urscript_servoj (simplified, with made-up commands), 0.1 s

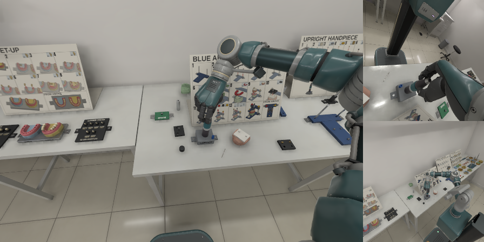R joints 107 45 -111 88 142 -88 -101, 471 -141 136, -3 3 -100, -73 68 5, 17, tips 14 29 124, 24 62 125, 6 61 125, -10 40 59, -21 40 54. Torso joints 561. Base. Head -6 49. Camera 131 -10 519, 65 -6 -75, -10 -100 0
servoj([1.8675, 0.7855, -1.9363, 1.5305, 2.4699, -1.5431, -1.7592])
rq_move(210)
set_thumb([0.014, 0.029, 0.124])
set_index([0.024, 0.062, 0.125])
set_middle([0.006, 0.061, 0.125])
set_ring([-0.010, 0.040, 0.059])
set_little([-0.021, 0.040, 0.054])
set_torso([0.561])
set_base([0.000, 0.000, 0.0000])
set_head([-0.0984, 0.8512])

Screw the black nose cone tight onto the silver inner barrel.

servoj([1.9261, 0.9453, -1.9825, 1.6957, 2.4462, -1.2362, -1.3855])
rq_move(250)
set_thumb([0.017, 0.044, 0.120])
set_index([0.023, 0.054, 0.123])
set_middle([0.006, 0.051, 0.121])
set_ring([-0.010, 0.041, 0.057])
set_little([-0.021, 0.041, 0.053])
set_base([0.000, 0.000, -0.0002])
